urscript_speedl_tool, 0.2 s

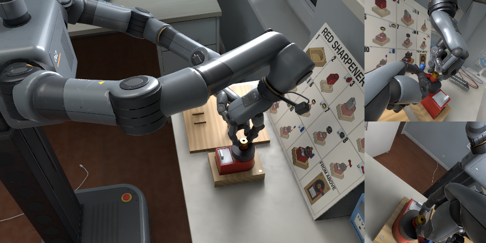R 103 695 618, 0 100 1, -99 0 -11, 5, tips 17 31 124, 25 62 125, 6 45 63, -14 43 57. L 61 721 676, -28 47 -84, -95 0 32, 0, tips 35 -77 94, 29 -110 121, 6 -40 65, -13 -37 60. Base. Camera 1690, -5 71 70, 100 7 0

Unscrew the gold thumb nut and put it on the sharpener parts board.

speedl(in_tool([0.000, 0.000, 0.000, 0.00, 0.00, 0.00]), a=5) # right
rq_move(238) # right
set_thumb([0.000, 0.000, 0.000]) # right
set_index([0.000, 0.005, 0.001]) # right
set_middle([0.000, 0.000, 0.000]) # right
set_ring([0.000, 0.000, 0.000]) # right
speedl(in_tool([0.000, 0.000, 0.000, 0.00, 0.00, 0.00]), a=5) # left
rq_move(255) # left
set_thumb([0.000, 0.000, 0.000]) # left
set_index([0.000, 0.000, 0.000]) # left
set_middle([0.000, 0.000, 0.000]) # left
set_ring([0.000, 0.000, 0.000]) # left
set_base([0.000, 0.000, 0.00])
